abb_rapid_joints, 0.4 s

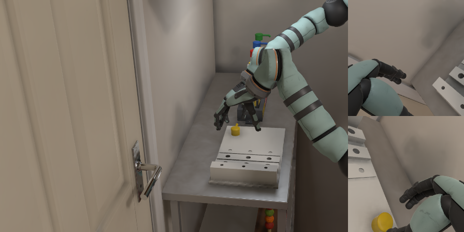R joints 76 24 -87 62 76 -37 37, 590 14 67, 4 3 -100, 78 63 5, 42, tips 12 12 105, 20 66 106, 5 67 106. L joints 27 27 2 115 66 -128 64, 490 293 190, 0 1 -100, -100 -9 0, 81, tips 13 10 103, 18 -89 104, 3 -89 105. Torso joints 338. Base. Camera 121 1466 828, 38 -81 -44, -92 -39 -7
T_ROB_R: MoveAbsJ [76.0,23.8,-86.5,62.0,76.2,-37.3,37.1], vmax, fine, tool0;
T_ROB_R: g_MoveTo 42.2;
T_ROB_R: Set_thumb [12.3,11.8,104.6];
T_ROB_R: Set_index [20.0,66.4,105.8];
T_ROB_R: Set_middle [5.0,66.7,105.8];
T_ROB_L: MoveAbsJ [27.5,26.8,2.2,114.8,65.8,-127.5,64.4], vmax, fine, tool0;
T_ROB_L: g_MoveTo 80.6;
T_ROB_L: Set_thumb [12.8,10.3,103.3];
T_ROB_L: Set_index [17.8,-89.0,104.3];
T_ROB_L: Set_middle [3.4,-89.5,105.3];
Set_torso [337.7];
Set_base [0.0,0.0,0.0];

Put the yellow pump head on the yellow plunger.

T_ROB_R: MoveAbsJ [75.7,23.6,-86.5,61.7,75.9,-37.0,36.9], vmax, fine, tool0;
T_ROB_R: g_MoveTo 42.8;
T_ROB_R: Set_thumb [12.4,11.5,104.6];
T_ROB_R: Set_index [20.0,66.6,105.8];
T_ROB_L: MoveAbsJ [27.5,26.8,2.2,114.8,65.7,-127.5,64.4], vmax, fine, tool0;
